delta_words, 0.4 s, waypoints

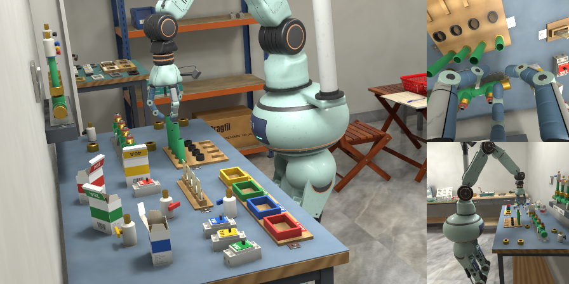R -162 416 1595, -1 100 0, -51 0 -86, 27, tips 0 -22 147, 18 11 146, -18 11 146. Base. Camera 574, -2 30 95, 100 8 0

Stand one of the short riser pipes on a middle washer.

R right 20 down 6 near 4 ccw 6 open 1t500500500i500500500m499500500
